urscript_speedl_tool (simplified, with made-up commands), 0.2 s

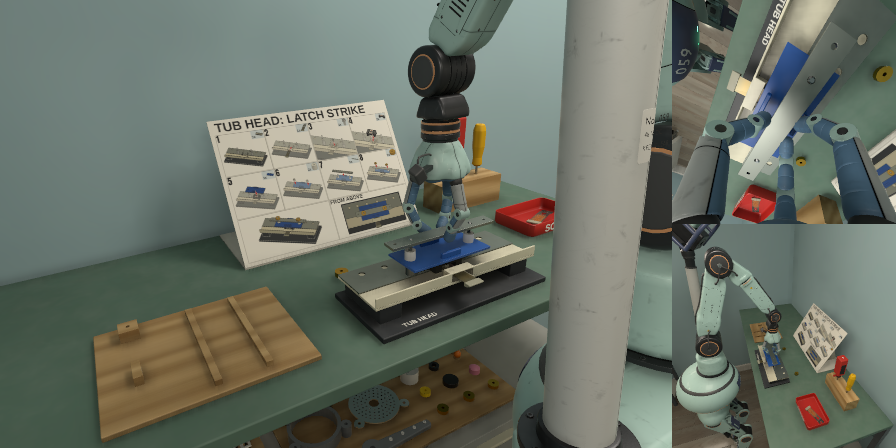R 158 312 704, 2 100 -4, -47 5 88, 26, tips 0 -25 147, 15 12 145, -15 12 145. Base. Camera 422, -2 39 92, 100 4 0

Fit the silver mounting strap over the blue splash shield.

speedl(in_tool([0.000, 0.001, 0.009, 0.00, 0.00, 0.00]), a=5)
rq_move(234)
set_thumb([0.000, 0.000, 0.000])
set_index([0.000, 0.000, 0.000])
set_middle([0.000, 0.000, 0.000])
set_base([0.000, 0.000, 0.00])
